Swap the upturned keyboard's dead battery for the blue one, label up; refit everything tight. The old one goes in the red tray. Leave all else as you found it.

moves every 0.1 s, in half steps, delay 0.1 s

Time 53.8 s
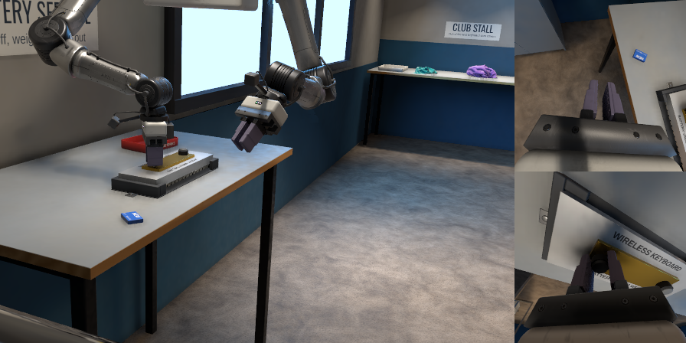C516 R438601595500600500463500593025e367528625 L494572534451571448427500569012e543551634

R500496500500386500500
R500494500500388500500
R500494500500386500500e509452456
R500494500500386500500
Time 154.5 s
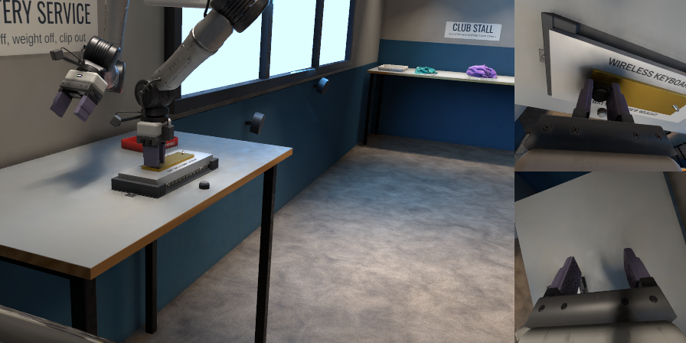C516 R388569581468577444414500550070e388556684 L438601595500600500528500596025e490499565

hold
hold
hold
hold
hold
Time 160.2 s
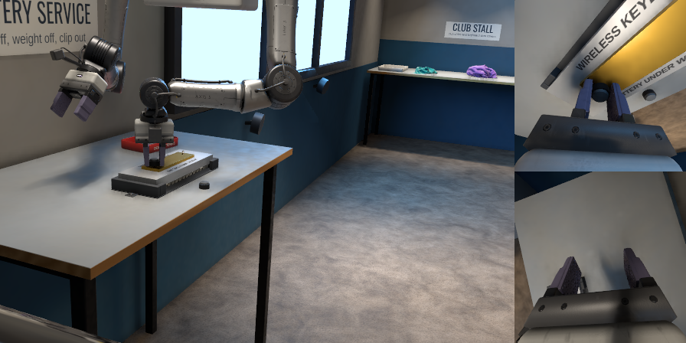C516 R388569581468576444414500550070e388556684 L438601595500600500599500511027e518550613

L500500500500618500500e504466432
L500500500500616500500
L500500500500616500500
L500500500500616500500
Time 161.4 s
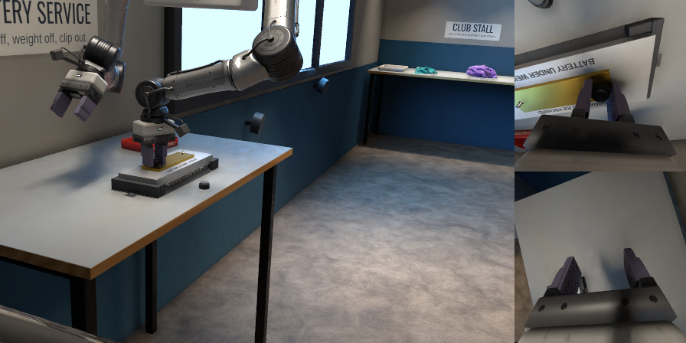C516 R388569582468576444414500550070e388556684 L438601595500600500420500441027e513526579

L500500500500616500500
L500500500500616500500
L500500500500616500500
L500500500500616500500e462454473
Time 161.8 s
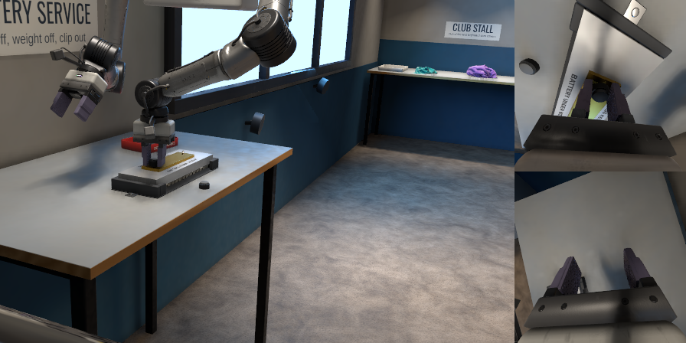C516 R388569582468576444414500550070e388556684 L438601595500600500403500523027e507518572

L500500500500616500500
L500500500500616500500
L500500500500616500500
L500500500500616500500
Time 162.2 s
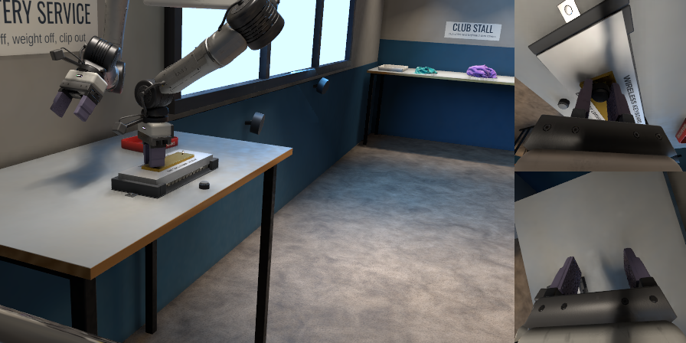C516 R388569582468576444414500550070e388556684 L438601595500600500456500590027e499508567

L500500500500616500500
L500500500500590500500
L500500500500544500500
hold
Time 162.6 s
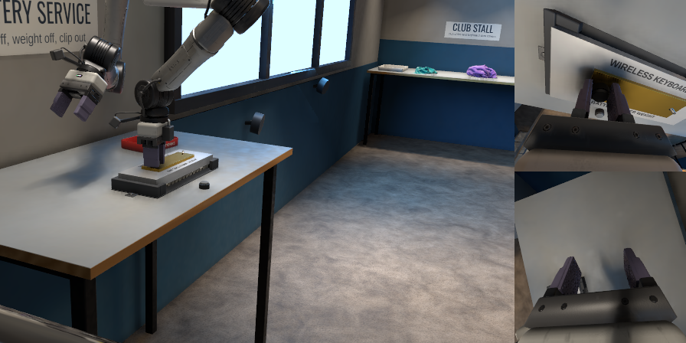C516 R388569582468576444414500550070e388556684 L438601595500600500526500596027e490500565

hold
L500500500500500500510
hold
hold
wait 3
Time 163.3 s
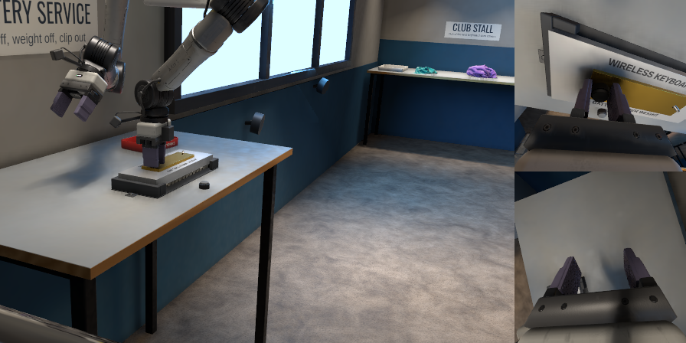C516 R388569582468577444414500550070e388556684 L438601595500600500528500596033e490499565

L500500500500492500500
L500500500500450500500
L499500502500408500500
L499502502500388500500e561560517
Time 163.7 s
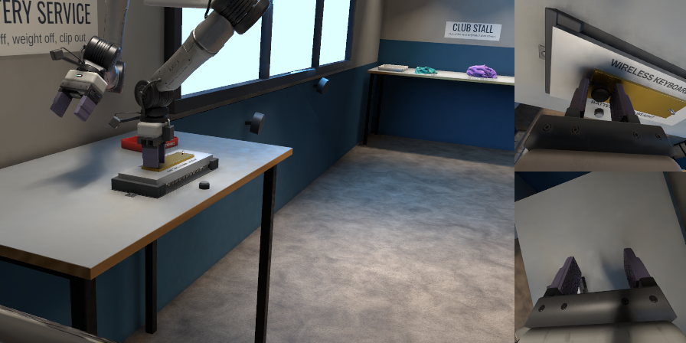C516 R388569581468576444414500550070e388556684 L438601595500600500513500599037e491501565

L500502500500384500500
L503502500500384500500
L498500499500384500500
L498500499500386500500
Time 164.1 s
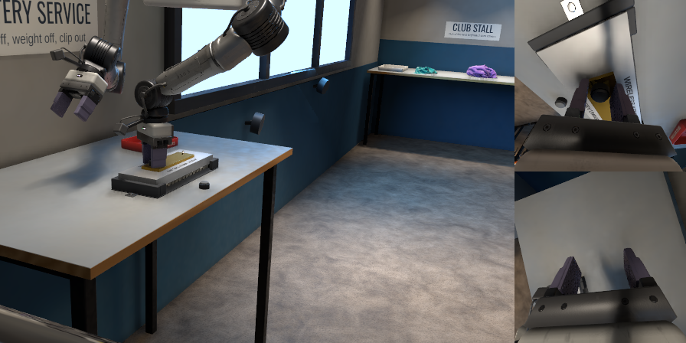C516 R388569582468577444414500550070e388557684 L438602595500600500433500574037e503512569

L500500500500384500500
L502500501500384500500
L500500500498384499500
L500500500498384499500
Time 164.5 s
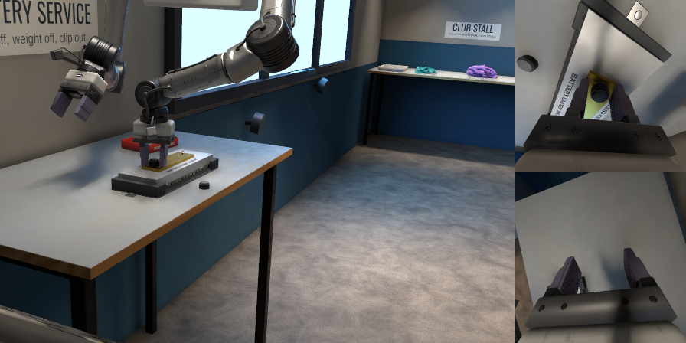C516 R388569582468577444414500550070e388557684 L438601595500600501400500497037e510522575

L500500500500386500500
L500500500500384500500
L500500500500384500500
L499502502500386500500
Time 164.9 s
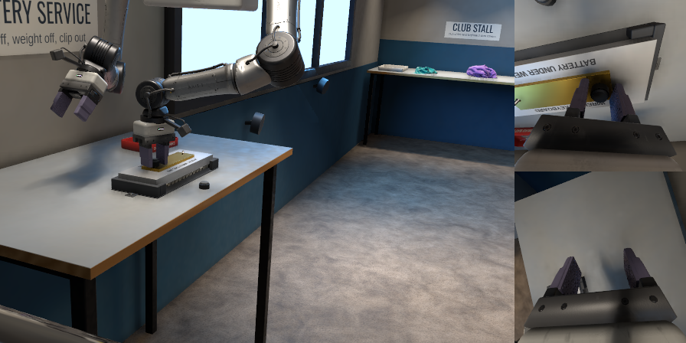C516 R388569581468577444414500550070e388557684 L438601595500600500439500421037e516531583

L500502500498384499500e511534544
L500500500498384499500
L498500499500384500500
L499500502500386500500
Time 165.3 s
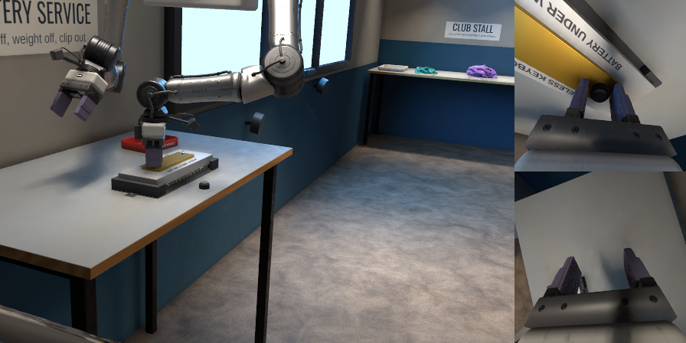C516 R388569581468577444414500550070e388556684 L438601594500600500521500402037e518539593

L499500502500384500500
L500500500499384502500
L500500500498384499500e496530558
L500500500500384500500
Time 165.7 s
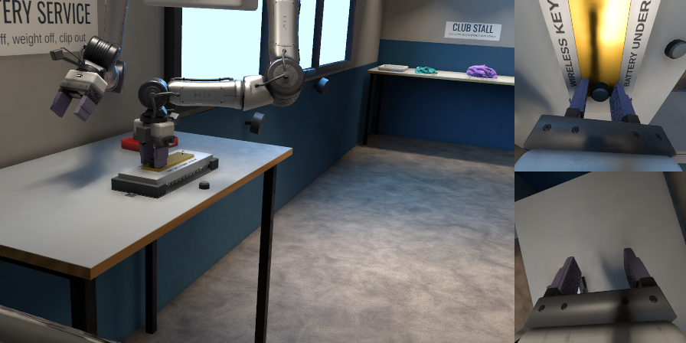C516 R388569582468577444414500550070e388556684 L438601594500600500588500453037e519547606

L498500499500384500500
L502500501500386500500
L500500503498386499500e477522568
L499500502498386499500
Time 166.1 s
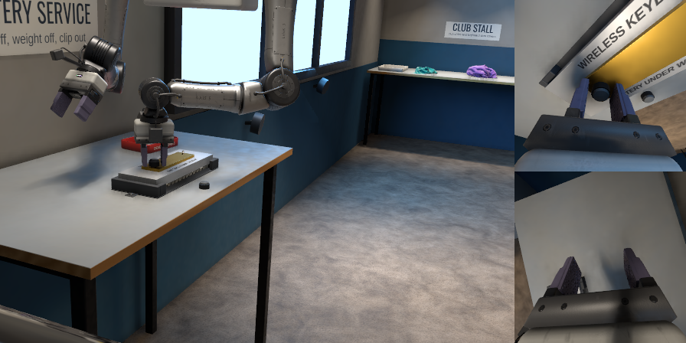C516 R388569582468577444414500550070e388556684 L438601594500600501593500538037e516553621

L498500499500384500500
L500500500500384500500e462510572
L500500500498392499500
L500500500498432499500
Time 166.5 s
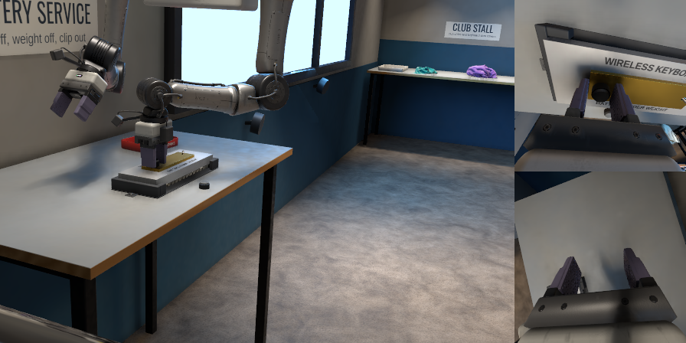C516 R388569582468577444414500550070e388556684 L438601595500600501531499595037e508556636

hold
hold
hold
L498500499500500500463
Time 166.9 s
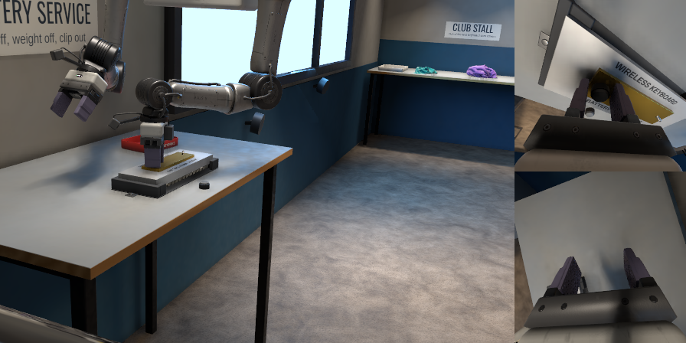C516 R388569582468577444414500550070e388556684 L438601595500600500502500600037e505557642

hold
hold
hold
hold
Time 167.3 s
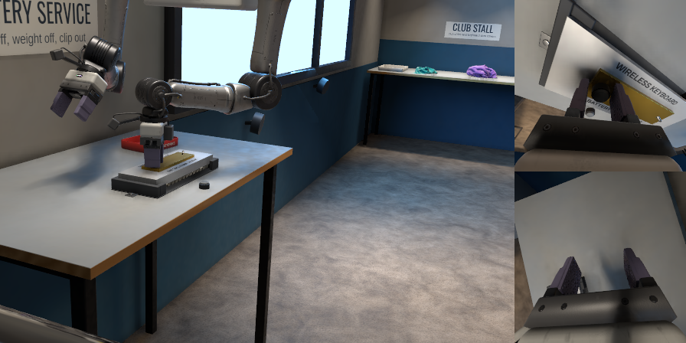C516 R388569582468577444414500550070e388556684 L438601595500600500501500600037e505557642

hold
hold
hold
L501500498499508502500
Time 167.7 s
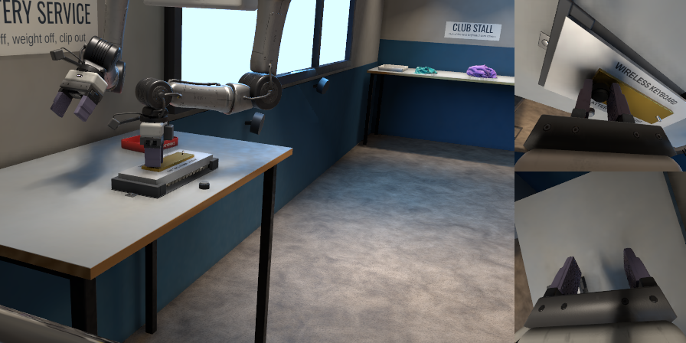C516 R388569582468577444414500550070e388556684 L438601595500600500502500600027e505557642

L500500497499548502500e524500466
L500500497500592500500
L500500497500614500500
L500500497499616502500e539484424
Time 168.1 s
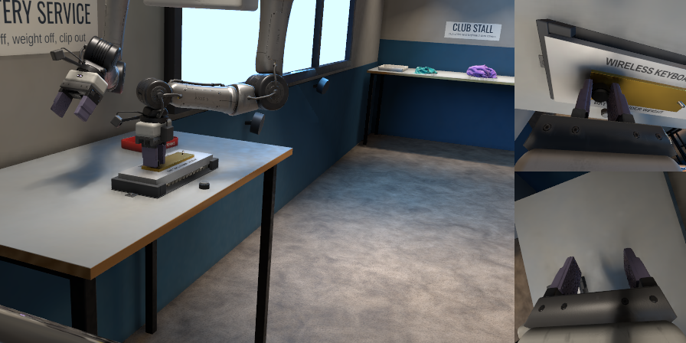C516 R388569582468577444414500550070e388556684 L438601595500600500546500589027e509556635

L500500497499616502500
L500500497499618502500
L500500497499618502500e523476424
L498500499499616502500
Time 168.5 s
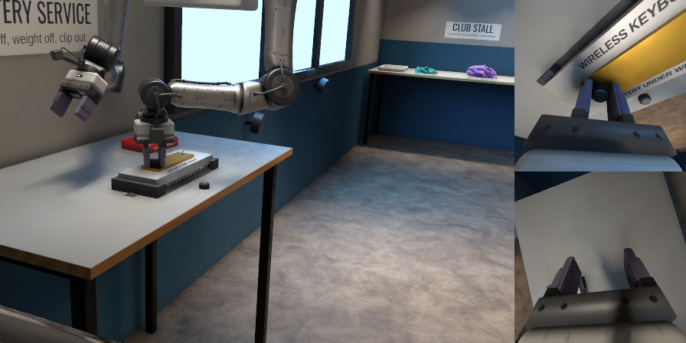C516 R388569582468577444414500550070e388556684 L438601595500600500598500522027e516553620

L498500499499616502500
L498500499499616502500
L498500499500618500500e505464435
L498500499500618500500
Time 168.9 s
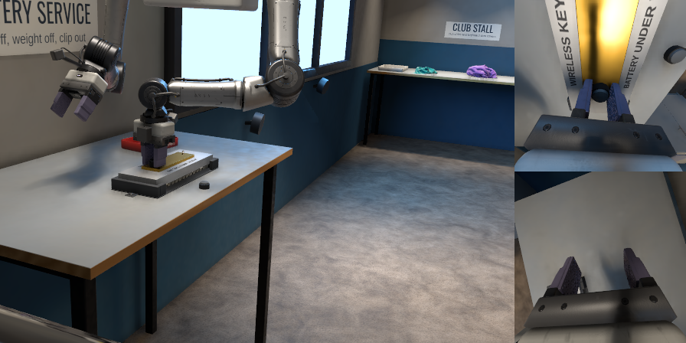C516 R388569582468577444414500550070e388557684 L438601595500600500580500440027e519547605

L498500499500618500500
L498500499500618500500
L498500499500616500500e492458445
L498500499500616500500
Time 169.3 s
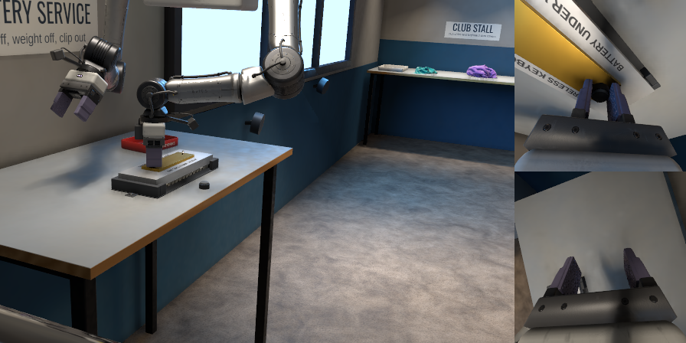C516 R388569582468577444414500550070e388556684 L438602595500600500505500400027e518539593

L498502499500616500500
L500502500500618500500
L500502500500618500500
L500502500500616500500
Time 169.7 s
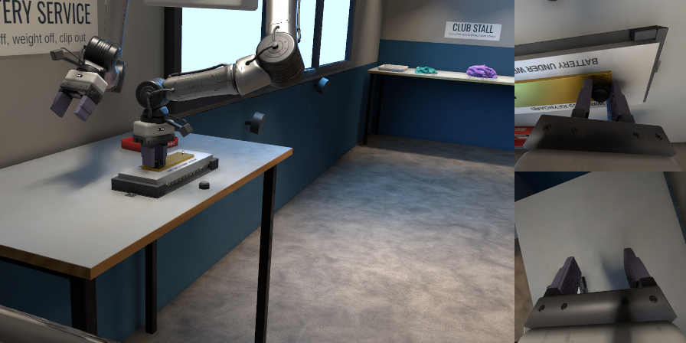C516 R388569582468576444414500550070e388556684 L438602595500600500427500432027e515530583

L500502500500618500500
L500502500500618500500e469454461
L500502500500618500500
L500502500500616500500
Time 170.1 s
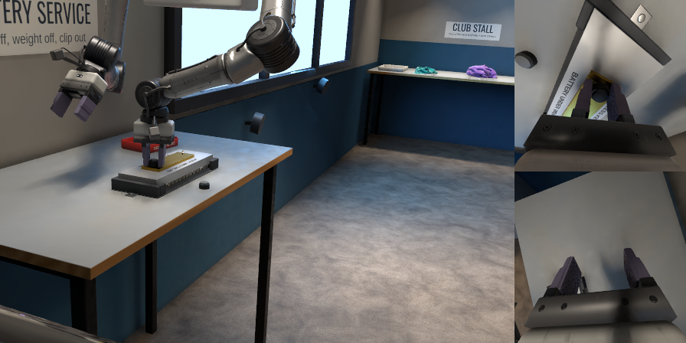C516 R388569582468577444414500550070e388556684 L438602595500600500401500513027e510521575

L500502500500616500500
L500502500500618500500
L500502500500618500500
L500502500500616500500
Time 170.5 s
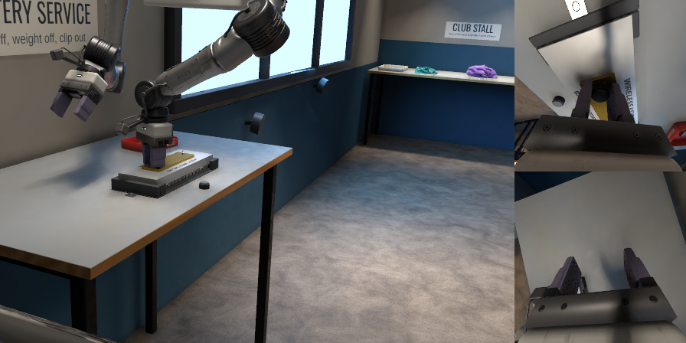C516 R388569582468576444414500550070e388557684 L438602595500600500446500584027e502512569

L500502500500616500500
L500502500500610500500
L500502500500568500500
L500502500500526500500
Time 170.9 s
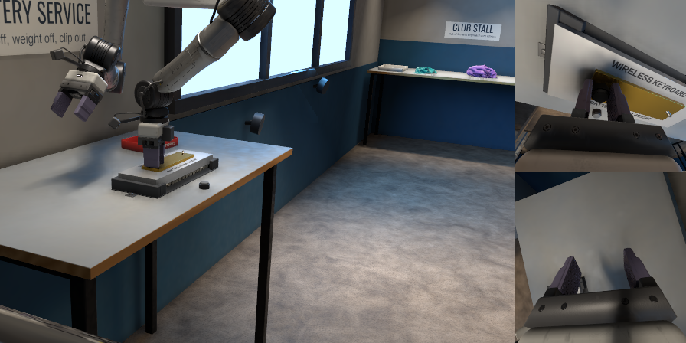C516 R388569582468576444414500550070e388557684 L438602595500600500523500597027e494503566

hold
hold
L500502500500500500510
hold
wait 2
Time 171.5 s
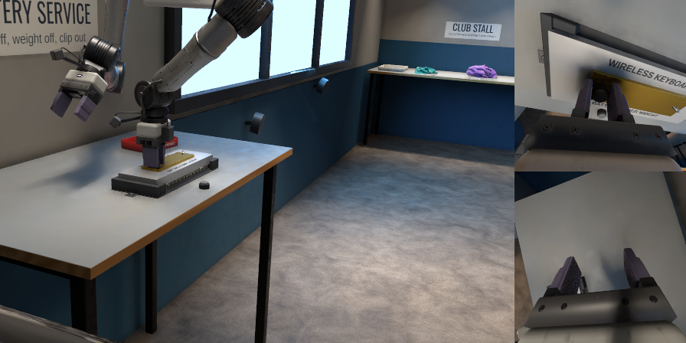C516 R388569582468577444414500550070e388557684 L438602595500600500528500596027e492502565

hold
L500500500
L500500500500492500500
L500500500500452500500
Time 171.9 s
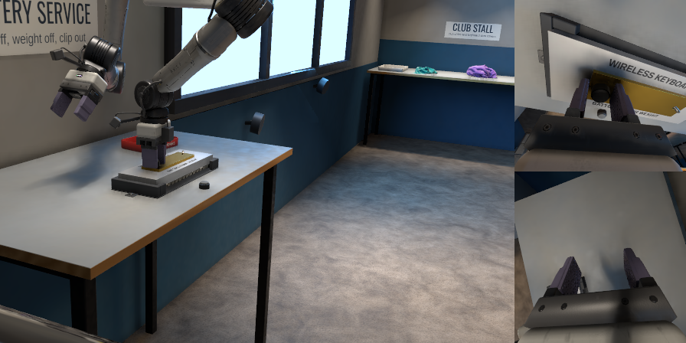C516 R388569582468577444414500550070e388557684 L438602595500600500527500596037e492502565

L500500500500408500500
L500500500500388500500
L500500500500384500500
L500500500500384500500
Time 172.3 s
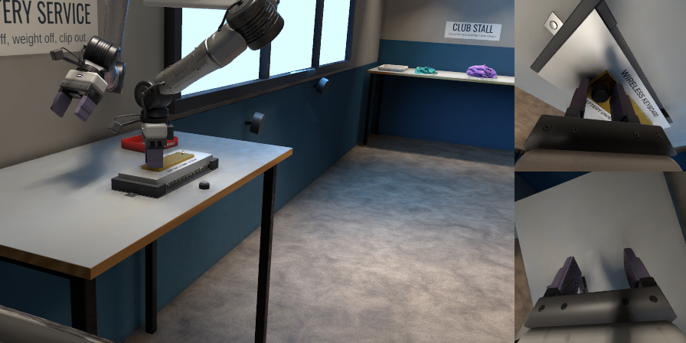C516 R388569582468577444414500550070e388557684 L438602595500600500451500587037e501510568

L500500500500384500500
L500500500500384500500
L500500500500384500500e529538525
L499500502500384500500
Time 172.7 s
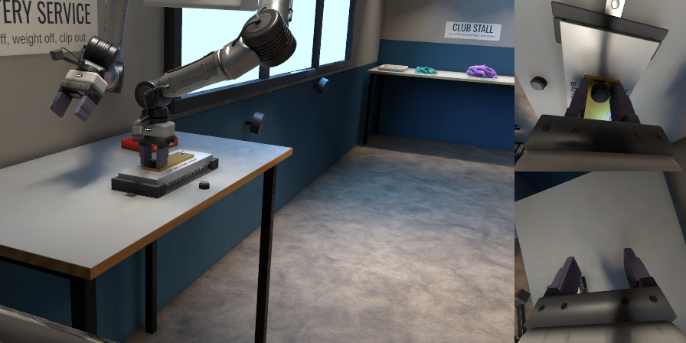C516 R388569582468577444414500550070e388557684 L438602594500600500404500529037e507517572

L500500500500384500500
L502502501500384500500
L500502500500384500500
L500500500500386500500
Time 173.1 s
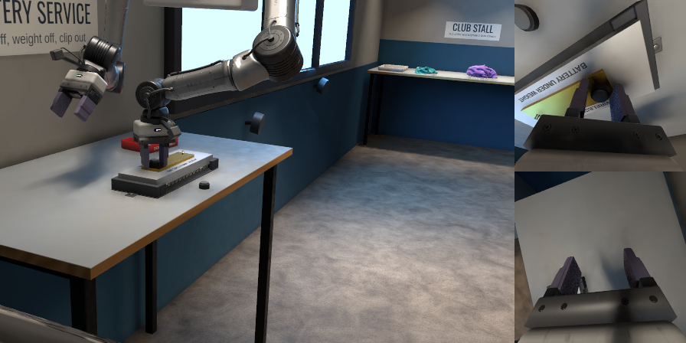C516 R388569582468577444414500550070e388557684 L438602595500600500416500445037e513526579

L500500500498384499500
L500500500500384500500e514536541
L499500502500384500500
L498500499500386500500
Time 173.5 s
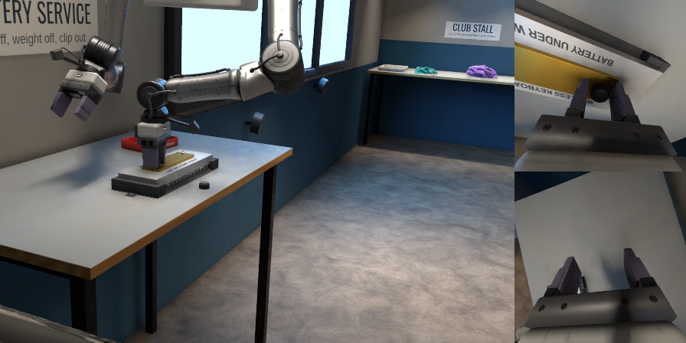C516 R388569582468577444414500550070e388556684 L438602595500600500488500401037e517535588

L499502502500384500500
L499500502500384500500
L500500500500386500500e501532554
L500500500500384500500
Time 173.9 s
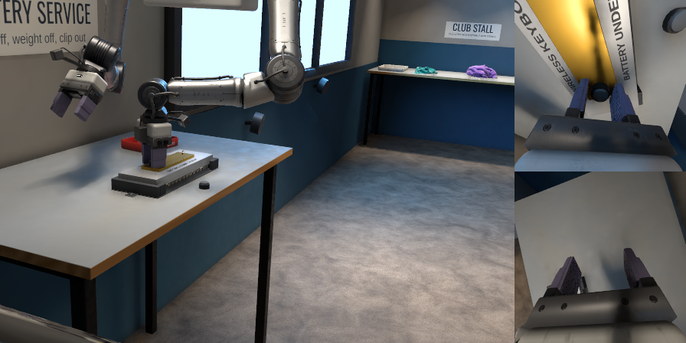C516 R388569582468577444414500550070e388556684 L438602595500600500568500427037e519543600

L500500500500384500500
L499500502500386500500
L500500500498384499500e486526563
L500500500498384499500
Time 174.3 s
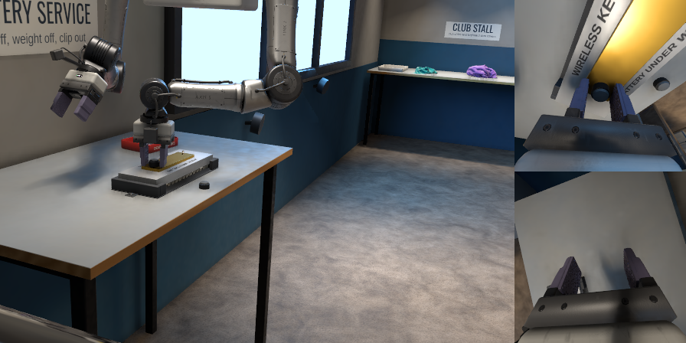C516 R388569582468577444414500550070e388556684 L438602595500600500600500506037e518550613

L500500500500386500500
L500500500500384500500e473520570
L500500500500384500500
L500500500500384500500
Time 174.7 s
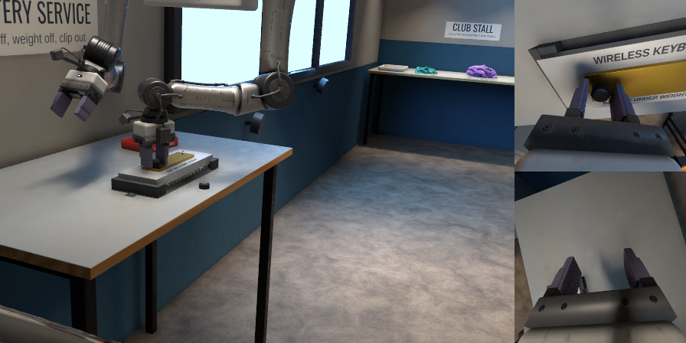C516 R388569582468577444414500550070e388556684 L438602595500600500560500580037e513555628

L499500502498394499500e462508565
L500500500498434499500
hold
L500500500500498500500
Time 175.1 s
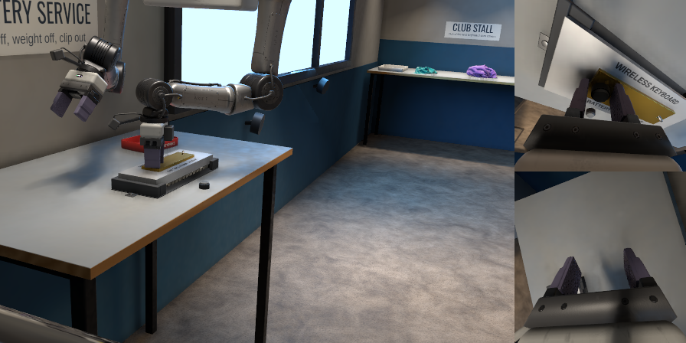C516 R388569582468577444414500550070e388557684 L438602595500600500502500600037e506557641

L497500500500500500500
hold
L500500500500500500463
hold
hold
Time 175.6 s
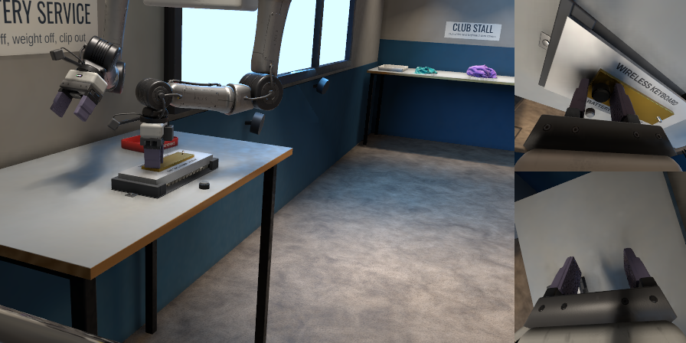C516 R388569581468577444414500550070e388557684 L438602595500600500501500600037e505557641

hold
hold
hold
hold
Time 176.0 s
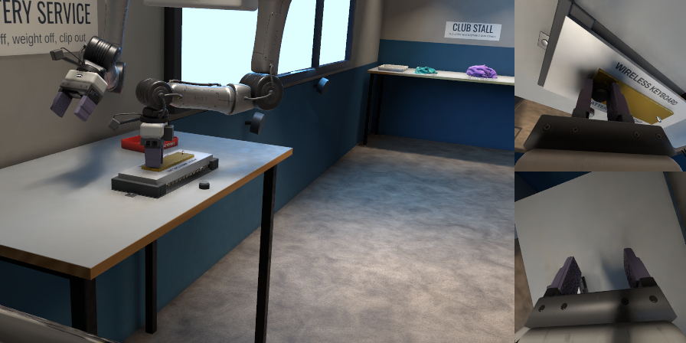C516 R388569582468577444414500550070e388557684 L438602595500600501501499600025e505557641

hold
L500500497500508500500
L500500497499548502500
L500500497499590502500
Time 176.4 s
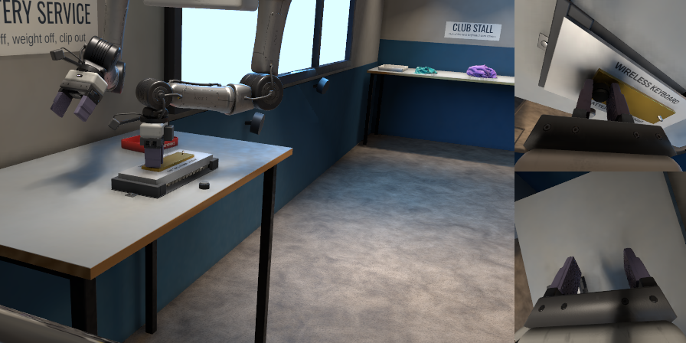C516 R388569582468577444414500550070e388557684 L438602595500600500508500600025e506557641

L500500497499608502500e540490429
L498500499499610502500
L498500499499612502500
L498500499499612502500e528478425
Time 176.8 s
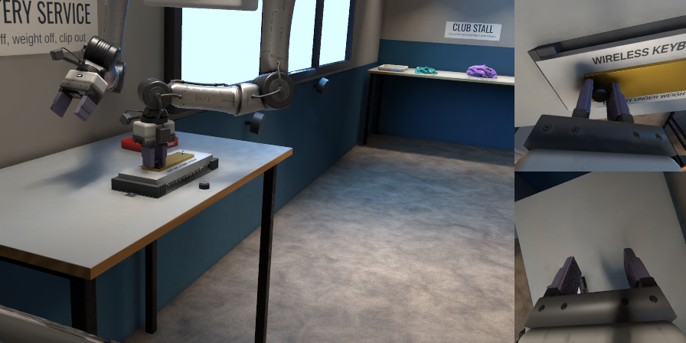C516 R388569581468576444414500550070e388556684 L438602595500600500577500564025e513555628

L498500499499612502500
L498500499499612502500
L498500499499614502500
L500500500499612502500
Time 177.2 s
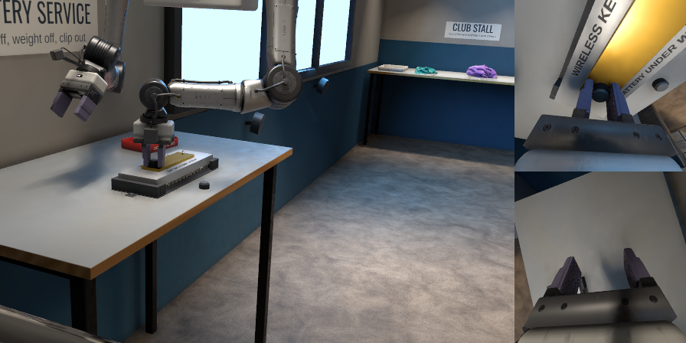C516 R388569582468576444414500550070e388556684 L438602595501600500599499486025e518550613

L500500500500612500500e508466435
L500500500500612500500
L500500500502612501500
L500500500502612501500
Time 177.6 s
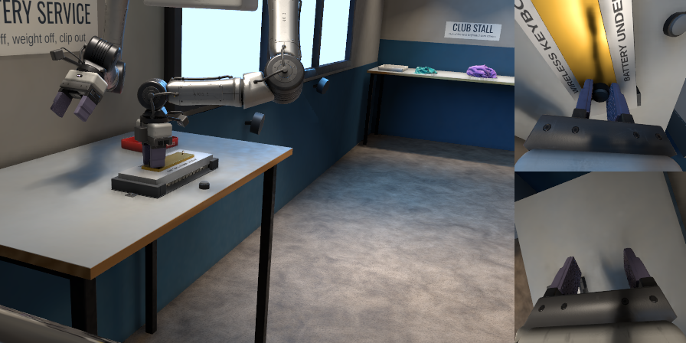C516 R388569582468576444414500550070e388556684 L438602595500600500555500416025e519543599

L500500500500612500500
L500500500500610500500
L501500498500612500500e485458451
L501500498500612500500
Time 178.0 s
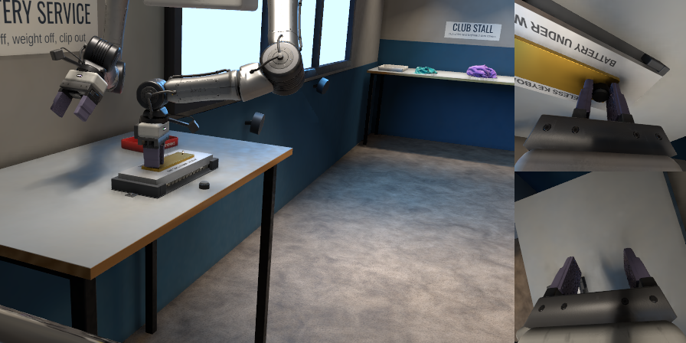C516 R388569582468576444414500550070e388556684 L438602595500600500474500403025e517536589

L501500498500610500500
L501500498500610500500
L501500498500612500500
L501500498500612500500
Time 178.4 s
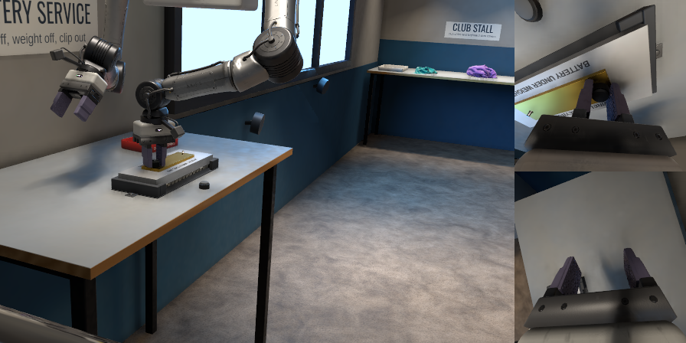C516 R388569582468576444414500550070e388556684 L438602595500600500411500455025e513527580

L501500498500612500500
L500500497500610500500
L498500499500610500500e465456470
L498502499500608500500
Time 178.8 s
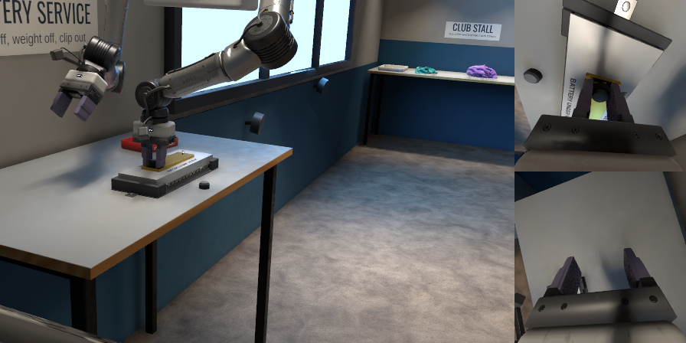C516 R388569582468577444414500550070e388556684 L438602595500600500407500536025e508519573

L498502499500594500500
L498502499500580500500
L498500499500572500500
L498500499500572500500
